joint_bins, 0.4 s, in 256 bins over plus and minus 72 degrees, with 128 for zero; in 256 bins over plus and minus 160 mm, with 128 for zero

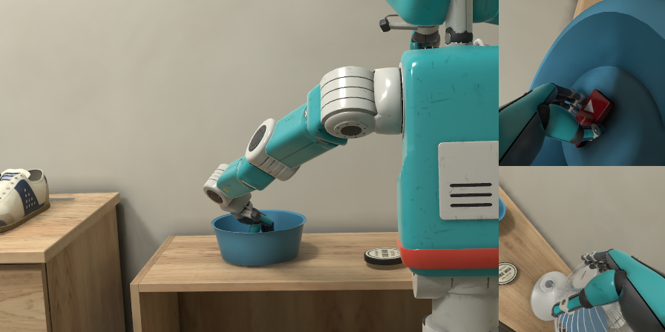R joints 122 12 -76 98 -101 102 -97, 343 31 343, 0 0 -100, 100 0 0, 63, tips 10 -8 81, 14 69 82, 3 70 83, -8 70 80, -19 69 68. L joints 60 36 -17 13 77 -65 -90, 412 326 14, 1 0 -100, -75 66 -1, 29, tips 10 -7 83, 14 -45 83, 3 -47 83, -8 -45 81, -19 -38 73. Torso joints 277. Camera -1131 154 451, 98 12 -17, 11 -99 -5

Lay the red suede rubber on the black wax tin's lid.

128 128 128 128 128 128 128 255 128 128 128 128 128 128 128 128 128 128 128 128 128 128 128 128 128 128 128 128 128 128 43 129 115 126 128 131 126 128 132 127 128 129 127 128 127 128 128
